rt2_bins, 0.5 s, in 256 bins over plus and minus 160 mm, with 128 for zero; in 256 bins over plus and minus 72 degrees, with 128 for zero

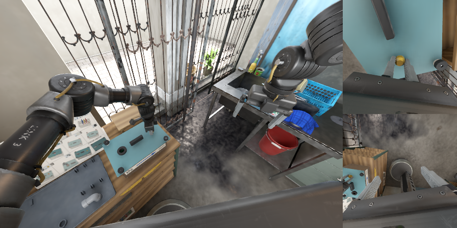R 357 -350 431, 0 0 -100, -58 -81 0, 110. L 551 50 153, 1 0 -100, 100 2 1, 25. Base. Camera 127 -12 768, 66 -10 -74, -15 -99 0

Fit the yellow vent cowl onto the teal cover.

0 128 128 128 128 128 128 0 128 128 126 128 128 128 255 128 128 128
